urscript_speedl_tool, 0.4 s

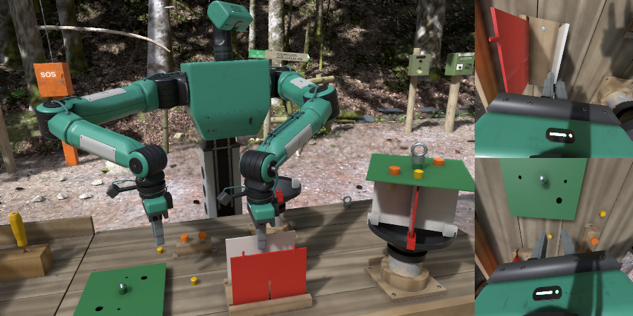R -226 436 746, 0 100 0, -41 0 91, 29. L 41 453 724, 1 100 0, -16 0 99, 4. Base. Camera 1368, -1 29 96, 100 4 0

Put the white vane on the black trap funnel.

speedl(in_tool([0.000, 0.000, 0.000, 0.00, 0.00, 0.00]), a=5) # right
rq_move(187) # right
speedl(in_tool([-0.001, 0.000, -0.052, 0.00, 0.00, 0.00]), a=5) # left
rq_move(254) # left
set_base([0.000, 0.000, 0.000])
